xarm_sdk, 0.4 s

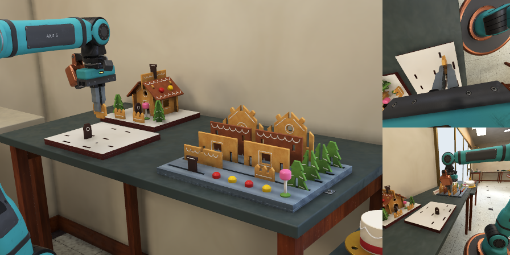R 382 152 145, 0 -1 -100, -97 -24 0, 7. Camera -232 -1210 474, 55 79 -27, 81 -58 -4
arm.set_servo_cartesian([382.1, 152.3, 145.1, -180.0, -0.5, -76.1])
arm.set_gripper_position(52)

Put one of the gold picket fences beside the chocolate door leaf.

arm.set_servo_cartesian([343.0, 253.6, 107.2, -180.1, 0.0, -75.6])
arm.set_gripper_position(62)
